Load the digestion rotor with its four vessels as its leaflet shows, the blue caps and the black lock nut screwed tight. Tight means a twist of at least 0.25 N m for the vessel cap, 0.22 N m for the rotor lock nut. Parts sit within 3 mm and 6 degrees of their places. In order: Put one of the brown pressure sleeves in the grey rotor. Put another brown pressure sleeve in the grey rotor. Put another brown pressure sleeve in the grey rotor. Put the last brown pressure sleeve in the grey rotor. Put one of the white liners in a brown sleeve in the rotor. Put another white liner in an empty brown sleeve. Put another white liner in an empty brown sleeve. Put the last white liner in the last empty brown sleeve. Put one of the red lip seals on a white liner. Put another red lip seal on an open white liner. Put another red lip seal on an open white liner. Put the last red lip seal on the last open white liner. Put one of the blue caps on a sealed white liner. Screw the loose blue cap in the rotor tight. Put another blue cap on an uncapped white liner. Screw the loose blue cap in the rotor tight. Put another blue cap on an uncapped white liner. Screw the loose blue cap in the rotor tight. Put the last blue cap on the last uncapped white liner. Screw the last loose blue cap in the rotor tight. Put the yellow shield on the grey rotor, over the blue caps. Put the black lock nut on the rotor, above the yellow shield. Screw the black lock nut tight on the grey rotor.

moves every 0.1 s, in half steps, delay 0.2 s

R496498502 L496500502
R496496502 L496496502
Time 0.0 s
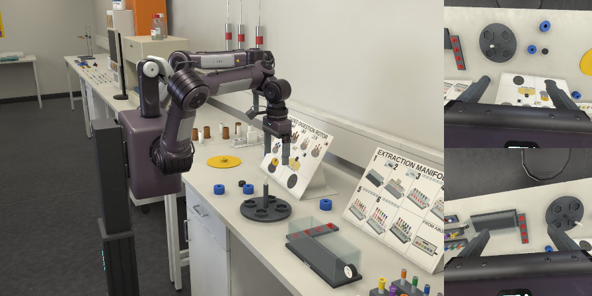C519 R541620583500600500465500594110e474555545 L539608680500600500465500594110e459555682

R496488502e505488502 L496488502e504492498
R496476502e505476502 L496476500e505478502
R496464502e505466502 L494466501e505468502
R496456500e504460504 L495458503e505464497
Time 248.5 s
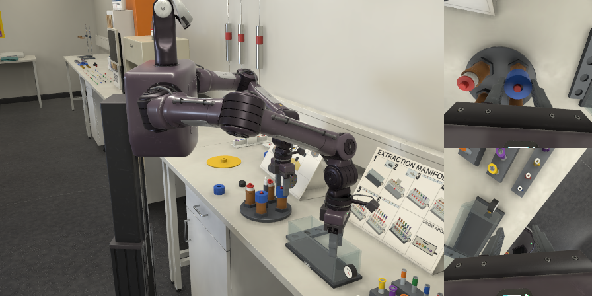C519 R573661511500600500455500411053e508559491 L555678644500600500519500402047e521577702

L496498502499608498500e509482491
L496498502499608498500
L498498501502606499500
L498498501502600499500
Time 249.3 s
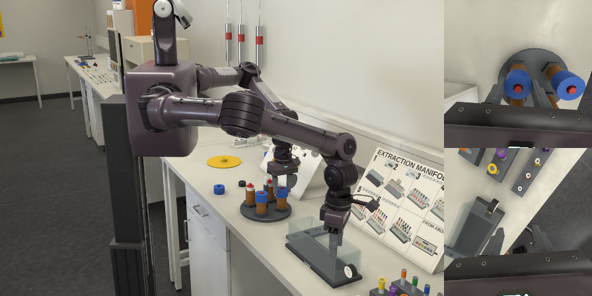C519 R573661511500600500455500411053e508559491 L554678644500600500402499478047e524570700

L497498499500538500500
L496498502500522500500
hold
hold
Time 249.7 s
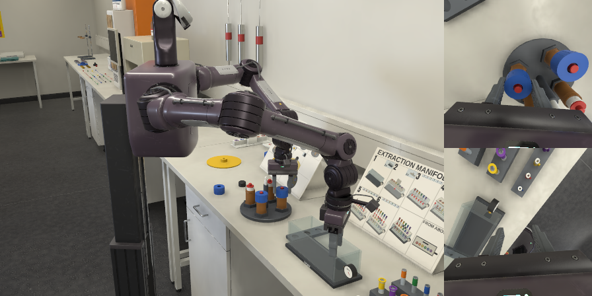C519 R573661511500600500455500411053e508559491 L555678644500600500400500509046e524568699

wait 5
L496500502500504500514
hold
hold
hold
L496498502500502500500
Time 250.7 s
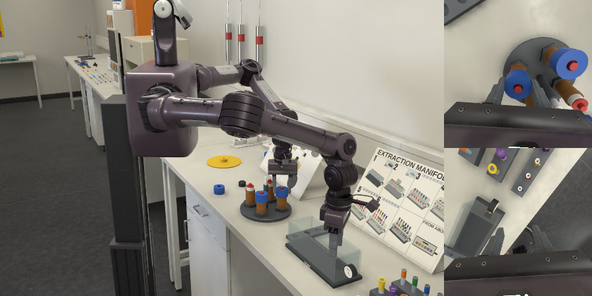C519 R573661511500600500455500411053e508559491 L555678644500600500401500511046e524568699

L498498501
L498488501
L498470501
L495452489
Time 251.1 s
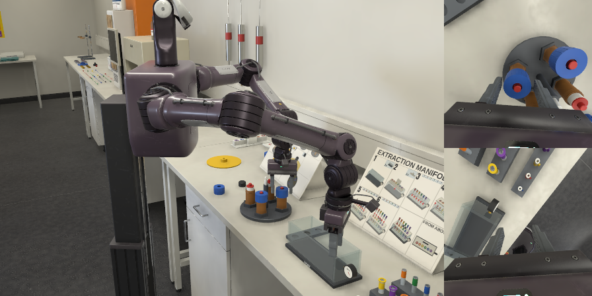C519 R573661511500600500455500411053e508559491 L554678645500600500401500512060e524568699

L486442471
L469446455
L445462440
L428474442e518492473
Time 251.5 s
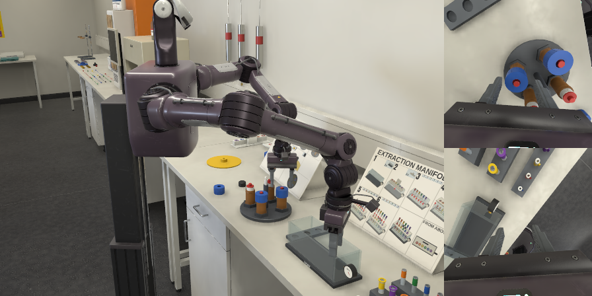C519 R573661511500600500455500411053e508559491 L552668640500600500401500512060e524564699

L421480459e512490480
L431482474
L447486484
L467494492
